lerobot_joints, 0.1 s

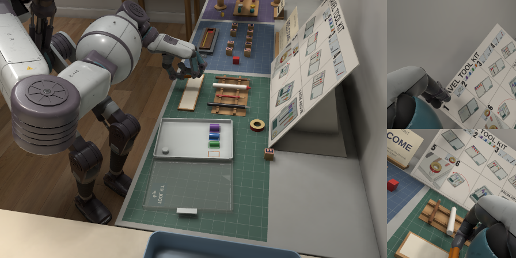R joints 110 21 -101 141 21 -94 95, 471 133 35, 19 10 -98, 89 41 22, 9, tips 24 36 133, 26 78 135, 9 54 86. L joints 87 73 -12 125 80 -104 38, 570 408 368, 0 0 -100, -100 0 0, 119, tips 21 14 152, 30 -130 154, 6 -130 154. Torso joints 349. Camera 1068 -568 643, -48 57 -66, 78 62 -3
{"right_j1.pos": 110.1, "right_j2.pos": 21.2, "right_j3.pos": -101.3, "right_j4.pos": 141.0, "right_j5.pos": 20.9, "right_j6.pos": -94.0, "right_j7.pos": 95.0, "right_grip.pos": 8, "right_thumb_x.pos": 24.1, "right_thumb_y.pos": 36.5, "right_thumb_z.pos": 133.2, "right_index_x.pos": 26.3, "right_index_y.pos": 77.5, "right_index_z.pos": 134.7, "right_middle_x.pos": 8.8, "right_middle_y.pos": 54.3, "right_middle_z.pos": 85.6, "left_j1.pos": 86.7, "left_j2.pos": 73.0, "left_j3.pos": -11.8, "left_j4.pos": 125.2, "left_j5.pos": 79.8, "left_j6.pos": -103.9, "left_j7.pos": 38.2, "left_grip.pos": 100, "left_thumb_x.pos": 21.4, "left_thumb_y.pos": 13.5, "left_thumb_z.pos": 151.9, "left_index_x.pos": 29.9, "left_index_y.pos": -129.6, "left_index_z.pos": 153.6, "left_middle_x.pos": 5.8, "left_middle_y.pos": -130.1, "left_middle_z.pos": 154.5, "t1.pos": 348.8}

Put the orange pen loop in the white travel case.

{"right_j1.pos": 111.4, "right_j2.pos": 25.2, "right_j3.pos": -99.7, "right_j4.pos": 140.8, "right_j5.pos": 23.2, "right_j6.pos": -90.1, "right_j7.pos": 92.1, "right_grip.pos": 6, "right_thumb_x.pos": 24.1, "right_thumb_y.pos": 37.7, "right_thumb_z.pos": 132.9, "right_index_x.pos": 26.2, "right_index_y.pos": 76.2, "right_index_z.pos": 134.1, "right_middle_x.pos": 8.8, "right_middle_y.pos": 54.3, "right_middle_z.pos": 86.0, "left_j1.pos": 86.9, "left_j2.pos": 72.8, "left_j3.pos": -11.9, "left_j4.pos": 125.2, "left_j5.pos": 79.7, "left_j6.pos": -104.1, "left_j7.pos": 38.3, "left_grip.pos": 100, "left_thumb_x.pos": 21.4, "left_thumb_y.pos": 13.5, "left_thumb_z.pos": 151.9, "left_index_x.pos": 29.9, "left_index_y.pos": -129.6, "left_index_z.pos": 153.6, "left_middle_x.pos": 5.8, "left_middle_y.pos": -130.1, "left_middle_z.pos": 154.5, "t1.pos": 348.8}
